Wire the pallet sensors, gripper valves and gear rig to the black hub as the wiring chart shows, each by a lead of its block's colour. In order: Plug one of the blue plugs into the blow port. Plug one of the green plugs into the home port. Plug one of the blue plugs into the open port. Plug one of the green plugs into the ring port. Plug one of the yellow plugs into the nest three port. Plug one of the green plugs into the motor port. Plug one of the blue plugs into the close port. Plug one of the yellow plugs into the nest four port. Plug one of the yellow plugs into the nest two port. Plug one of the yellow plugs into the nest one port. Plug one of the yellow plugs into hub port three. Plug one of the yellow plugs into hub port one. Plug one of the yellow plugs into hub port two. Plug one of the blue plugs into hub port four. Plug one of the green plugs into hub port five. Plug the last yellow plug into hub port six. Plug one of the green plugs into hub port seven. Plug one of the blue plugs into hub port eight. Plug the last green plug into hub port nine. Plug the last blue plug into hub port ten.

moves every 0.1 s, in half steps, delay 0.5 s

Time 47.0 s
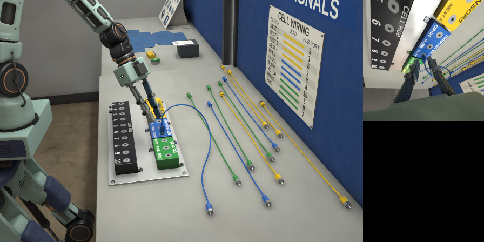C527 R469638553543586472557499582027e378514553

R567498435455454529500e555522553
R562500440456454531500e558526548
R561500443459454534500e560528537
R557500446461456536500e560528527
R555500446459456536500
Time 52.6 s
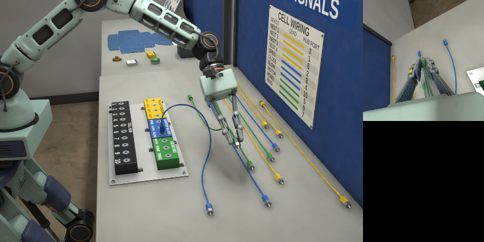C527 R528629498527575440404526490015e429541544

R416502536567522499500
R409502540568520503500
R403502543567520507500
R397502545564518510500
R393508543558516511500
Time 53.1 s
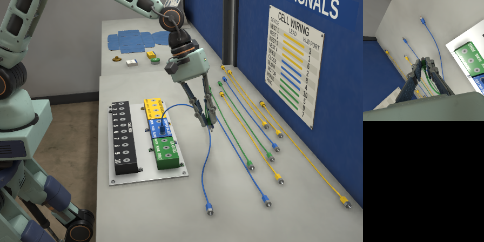C527 R506623507533594492411534531015e405522527

R407532534539510509500
R428560525520504506500
R468578514507500504500
R498582509
R519562504
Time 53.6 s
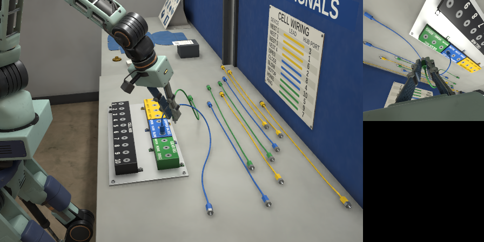C527 R482623517531589534417508556015e389517519

R524538505
R517516502
R507506503
R500502500
hold
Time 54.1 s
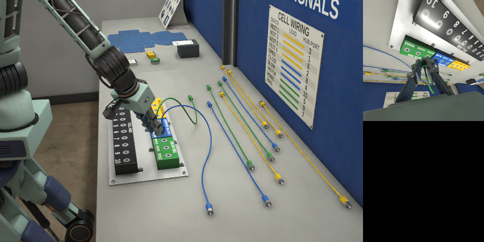C527 R474641521529586542418499557015e394520512

hold
R500500500
hold
hold
R508506500
R515512501
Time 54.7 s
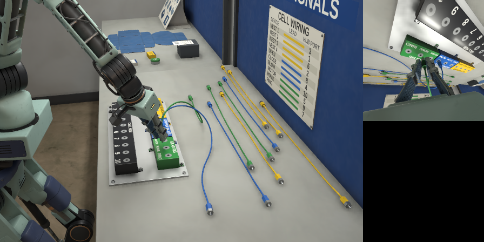C527 R477644521529586542418500557015e397522511

R515516501
R508514500
R502512501
R500510500
R500514500
R500518500
R500522500
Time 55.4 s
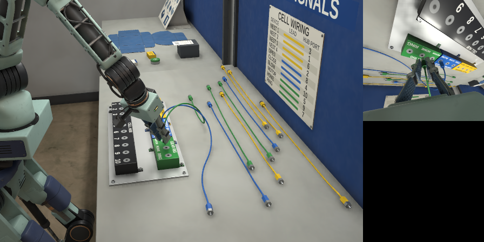C527 R479646521529586542418500557015e400524509

R500526500
R500524500
hold
R500506500
R500500500
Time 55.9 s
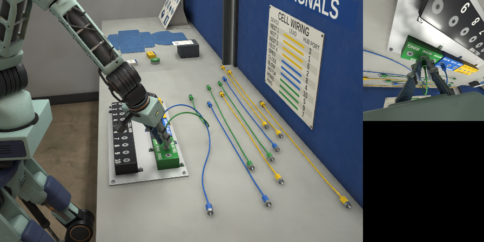C527 R479649521529586542418500557015e402525508

R500498498
R500496498
hold
hold
R500496498500500500511
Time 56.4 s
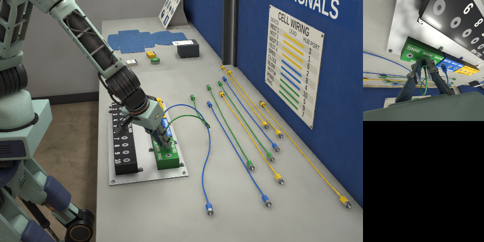C527 R479651521529586542418500557015e402526507

hold
hold
hold
hold
hold
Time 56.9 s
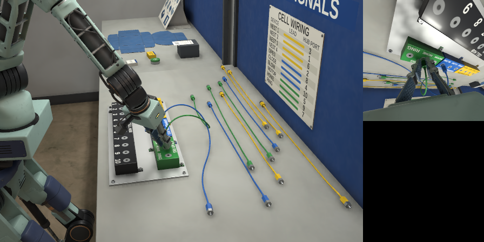C527 R479651521529586542418500557015e402525507

R495490497
R491472488
R482450475
R475432465
R476414467502502501500
R480402476505506505500
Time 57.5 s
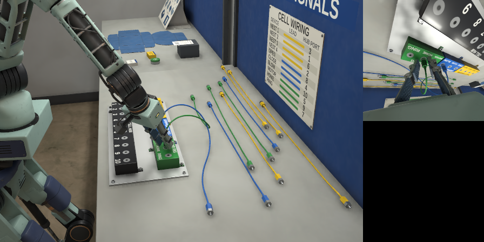C527 R479650521529586542418500557027e401525508

R497418513511516514513
R524450568520528524500
R545482606526536533500
R552496617530544540500
R550498609530548542500
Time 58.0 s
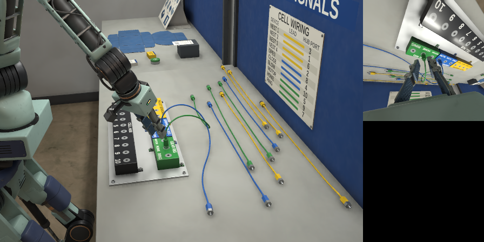C527 R474632514529586542419499559027e389518514

R547500604529548545500
R543502597527546547500
R543500595528546549500
R542500593526546549500
R540500591524546552500
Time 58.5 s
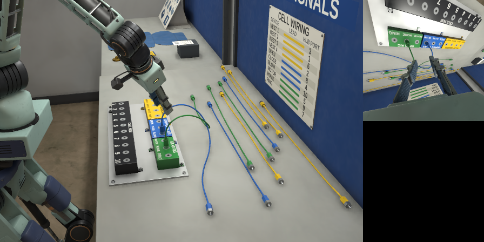C527 R482623535521583552446466577040e397520518

R539500589523544554500
R541500587519542555500
R541500589517542556500
R542500593518540558500
R542504593516538560500
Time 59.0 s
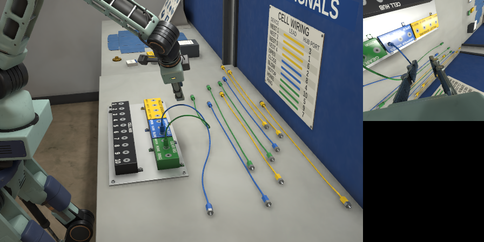C527 R494623561509576565504435576040e413528522

R545512594515538562500
R543530597512536561500
R542554593510532561500
R538574582509530557500
R532588565507526550500
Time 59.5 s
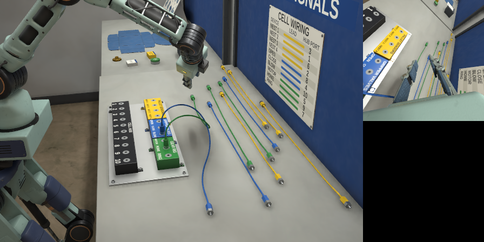C527 R505623586498566575563442552040e429541529

R524586548504518536500
R517574531503512522500
R510550518502508510500
R506524507
hold
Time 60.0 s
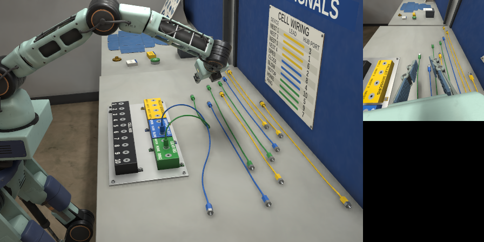C527 R515636610486554583596486525040e446568540

hold
hold
hold
R500502500
hold
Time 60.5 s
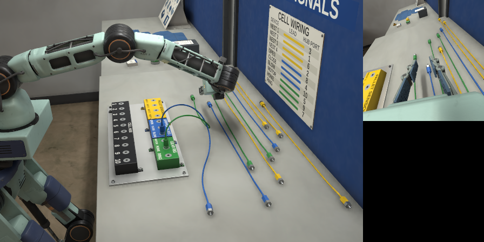C527 R519650617484550585598500518040e450580542

hold
hold
R503520503500508500490
R506542507500516500500
R505552505500516500500
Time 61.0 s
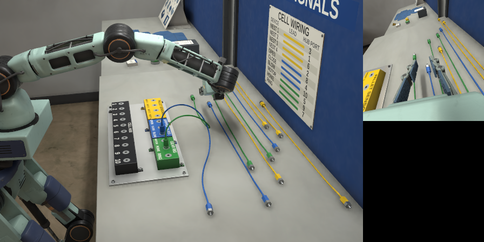C527 R519650617485550585598500517040e450580542

R502550501500514500500
R500540500
R500528500
R502514500
R500506500
R500506500498502500500
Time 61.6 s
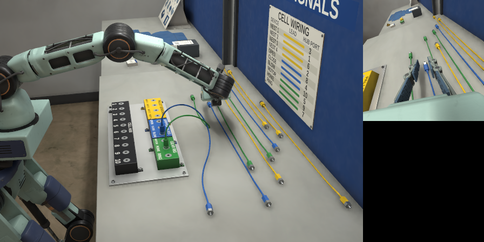C527 R520659618493550586600500508030e450580541

R500506500498502500490
R500508500498500500490
R500508500498500500490
hold
hold
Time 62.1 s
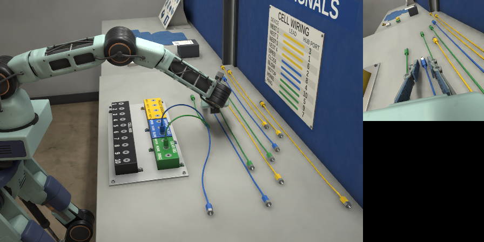C527 R520663618495549587600500506029e450582541

R500508500498500500475
hold
hold
hold
hold
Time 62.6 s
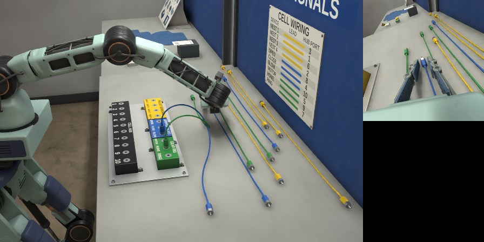C527 R520663618496549587600500505021e450582541

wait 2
R498486499
R495464495e491464506
R490432492497498497500
R483414488492498492500
R477400479477496479500
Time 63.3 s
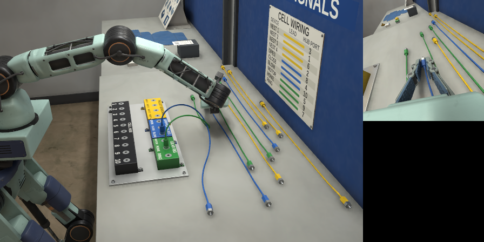C527 R520663618496549587600499505015e450582541

R471396474463492465500
R464402469453488458500
R458418462449486457500
R451434456445482459500
R445452451442480462500
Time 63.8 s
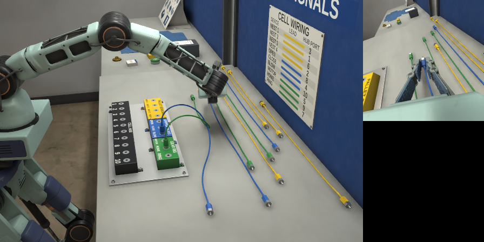C527 R517648615499554584600495505015e443560541

R440472446440480465500
R436486445440478471500
R433496442436478474500
R433500440435478478500
R430500438434476482500
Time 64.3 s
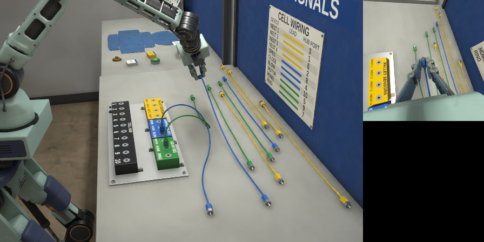C527 R506626605517582554589464526015e413528550

R425498433433476487500
R418500429434478491500
R413504426439482494500
R421528436458490497500
R440556454479496499500
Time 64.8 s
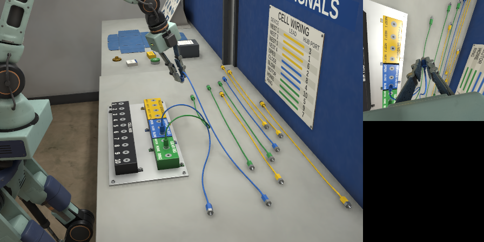C527 R487623590534593509570468563015e389517555

R472578476
R501580496
R519562504
R524538505
R515518503
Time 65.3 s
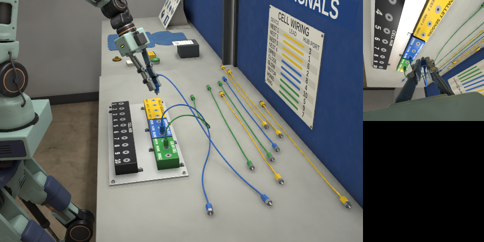C527 R466627572542586472557498582015e377514554

R507506503
R502500501
hold
hold
hold
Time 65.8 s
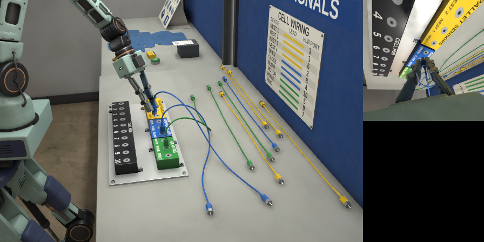C527 R468643571542586470557500582015e385519565

hold
R500500502
R505506505
R508512506
R508512506502500500500
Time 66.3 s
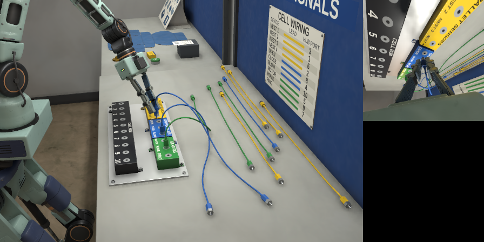C527 R468644571542586471557500582015e385519565

R505512505
R502510501
R502512501
R500516500
R500518500
R500522500
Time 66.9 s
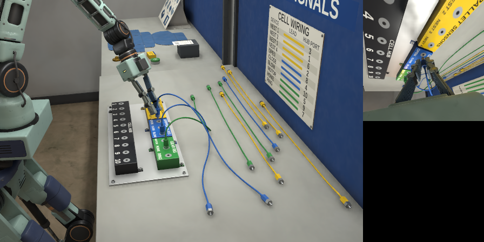C527 R470646572542586471557499582015e387521568

R500526500
R500524500
hold
R498508500
R498500500
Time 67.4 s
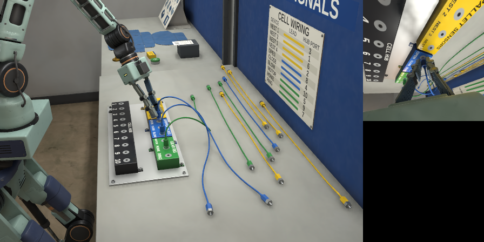C527 R470649572543586471557499582015e388522571

R498498500
hold
R499498502
hold
hold
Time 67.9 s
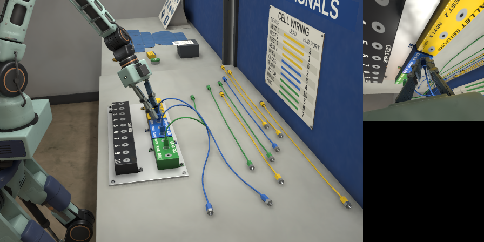C527 R470650572543585471557499582015e388523571

R499498502500500500512
hold
hold
hold
R496490501
R487472507
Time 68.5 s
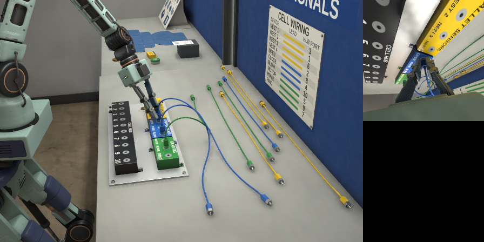C527 R470650572543586471557499582016e388523571

R475448516
R465428525
R464414523499496502500
R475404514493492504500
R510418489481482508512
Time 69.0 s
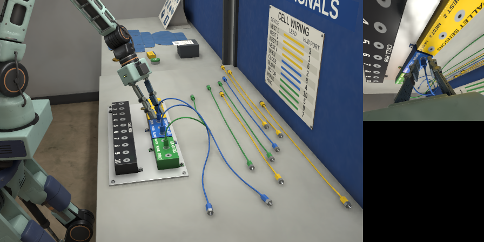C527 R469647573543586471557499582028e387521569

R557450456469468516500
R587482432460456522500
R590498428456452525500
R585500433455450527500
R580500438455450529500
